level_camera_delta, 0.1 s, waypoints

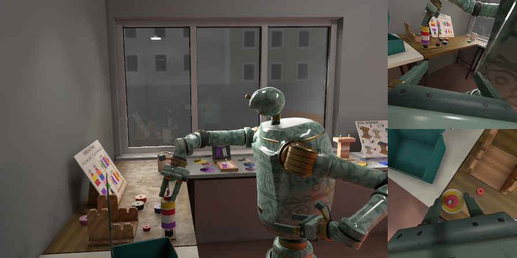R -113 430 1129, -32 87 -37, -77 -1 64, 54. L 318 475 983, -68 15 71, 73 4 69, 110. Base. Camera 1419, 0 14 99, 100 2 0

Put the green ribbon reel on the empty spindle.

R509492511500500500501 L500499500 B500500500
